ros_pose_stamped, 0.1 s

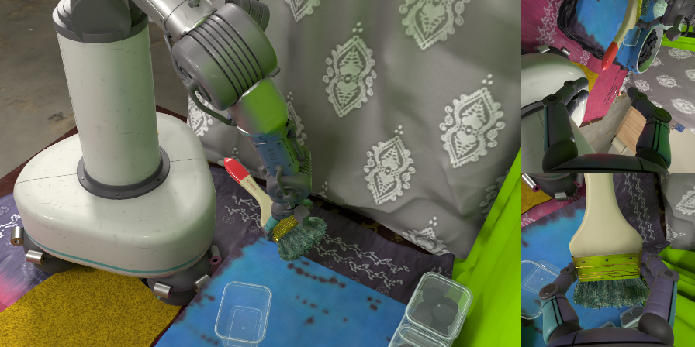R 245 -318 124, 16 30 -94, 88 38 27, 62, tips 0 -37 96, 8 36 97, -8 36 97. L 199 -133 216, -26 -65 -71, -19 -69 70, 41, tips 0 27 96, 8 -26 97, -8 -26 97. Camera 12 -887 780, 23 71 -67, 96 -26 5
right_pose: {position: {x: 0.2446, y: -0.3183, z: 0.1243}, orientation: {x: -0.528, y: -0.832, z: -0.173, w: 0.016}}
right_gripper: {position: 0.0616}
right_thumb: {thumb_x: 0.0000, thumb_y: -0.0371, thumb_z: 0.0960}
right_index: {index_x: 0.0076, index_y: 0.0358, index_z: 0.0970}
right_middle: {middle_x: -0.0076, middle_y: 0.0358, middle_z: 0.0970}
left_pose: {position: {x: 0.1989, y: -0.1330, z: 0.2164}, orientation: {x: 0.915, y: -0.141, z: -0.086, w: 0.368}}
left_gripper: {position: 0.0412}
left_thumb: {thumb_x: 0.0000, thumb_y: 0.0265, thumb_z: 0.0965}
left_index: {index_x: 0.0076, index_y: -0.0259, index_z: 0.0969}
left_middle: {middle_x: -0.0076, middle_y: -0.0259, middle_z: 0.0969}

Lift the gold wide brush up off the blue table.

right_pose: {position: {x: 0.2413, y: -0.3062, z: 0.1525}, orientation: {x: -0.494, y: -0.837, z: -0.237, w: 0.019}}
right_gripper: {position: 0.0472}
right_thumb: {thumb_x: 0.0000, thumb_y: 0.0022, thumb_z: 0.0849}
right_index: {index_x: 0.0076, index_y: 0.0027, index_z: 0.0901}
right_middle: {middle_x: -0.0076, middle_y: 0.0027, middle_z: 0.0901}
left_pose: {position: {x: 0.1934, y: -0.1598, z: 0.2147}, orientation: {x: 0.867, y: -0.178, z: -0.101, w: 0.453}}
left_gripper: {position: 0.0410}
